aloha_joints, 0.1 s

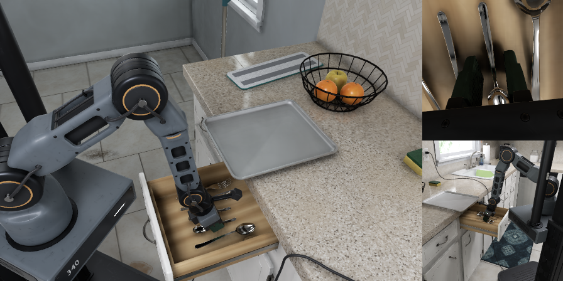R joints -41 53 119 1 -13 -6, 383 275 754, 28 24 -93, 71 -71 4, 30. Torso joints 532. Camera 599 -234 1594, -30 67 -68, 91 42 1
[-0.708, 0.922, 2.075, 0.023, -0.233, -0.107, 0.32, 0.532]

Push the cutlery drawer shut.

[-0.708, 0.913, 2.080, 0.024, -0.229, -0.107, 0.32, 0.532]
